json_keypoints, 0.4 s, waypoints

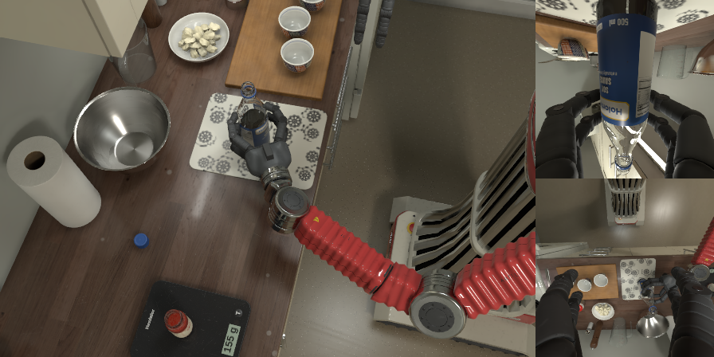R 471 -22 421, 0 0 -100, 0 100 0, 126, tips 18 -74 147, 18 74 147, -18 74 147, -18 -74 147. L 686 87 149, 53 -84 -8, 85 53 0, 56, tips 19 36 146, 18 -36 146, -18 -36 146, -18 36 146. Camera 455 667 1152, 15 -40 -90, -97 -24 -5
{"right": {"points": [471.6, -22.4, 540.7, 471.4, -95.5, 420.7, 471.5, 50.6, 420.6], "thumb": [18.4, -73.8, 146.7], "index": [18.4, 73.6, 146.7], "middle": [-18.4, 73.6, 146.7], "ring": [-18.4, -73.6, 146.7]}, "left": {"points": [622.3, 188.3, 158.4, 718.1, 107.2, 148.5, 653.6, 66.7, 148.9], "thumb": [19.2, 36.1, 145.9], "index": [18.4, -36.2, 146.2], "middle": [-18.4, -35.8, 146.2], "ring": [-18.4, 35.8, 146.0]}}

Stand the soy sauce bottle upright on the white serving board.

{"right": {"points": [471.0, -22.5, 540.7, 470.9, -95.6, 420.8, 471.0, 50.5, 420.7]}, "left": {"points": [622.4, 172.9, 136.7, 712.0, 88.0, 126.9, 659.8, 55.1, 127.2], "thumb": [18.7, -2.5, 131.0], "index": [18.4, 17.2, 120.2], "middle": [-18.4, 17.3, 120.2], "ring": [-18.4, -16.9, 120.0]}}
